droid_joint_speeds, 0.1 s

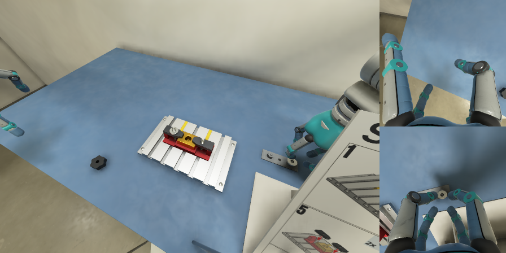R joints 65 64 -111 126 -129 54 90, 270 -289 54, 0 -1 -100, -100 1 0, 30, tips 0 -22 123, 22 0 122, 0 21 123, -22 0 122. L joints 70 79 -102 125 -144 55 25, 428 372 157, 48 11 -87, 45 -88 14, 61, tips 0 37 123, 92 0 112, 0 -37 123, -96 0 109. Torso joints 586. Base. Head -6 52. Camera 150 -8 353, 61 -6 -79, -10 -99 0

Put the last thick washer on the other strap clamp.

[-0.24, -0.17, 0.03, -0.24, -0.23, -0.05, 0.10, 0.75, 0.000, 0.000, 0.000, 0.000, 0.000, 0.000, 0.000, 0.000, 0.000, 0.000, 0.000, 0.000, 0.00, 0.00, 0.00, 0.00, 0.00, 0.00, 0.00, 0.51, 0.000, 0.000, 0.000, 0.000, 0.000, 0.000, 0.000, 0.000, 0.000, 0.000, 0.000, 0.000, 0.000, 0.000, 0.000, 0.00, 0.00, 0.00]
